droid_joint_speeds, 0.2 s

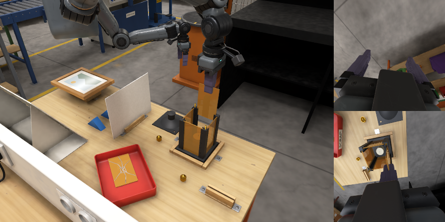R joints -23 125 5 103 -61 26 -12, 420 -513 243, 0 0 -100, 76 65 0, 2. L joints 22 -1 -4 80 3 -102 2, 556 212 2, 0 0 -100, 0 -100 0, 94. Torso joints 464. Base. Camera 106 -1183 684, 20 78 -59, 97 -25 -1

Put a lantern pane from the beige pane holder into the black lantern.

[-0.34, -0.10, 0.04, -0.01, 0.24, -0.24, 0.06, 1.00, 0.00, 0.00, 0.00, 0.00, 0.00, 0.00, 0.00, 0.00, 0.000, 0.000, 0.000, 0.00]
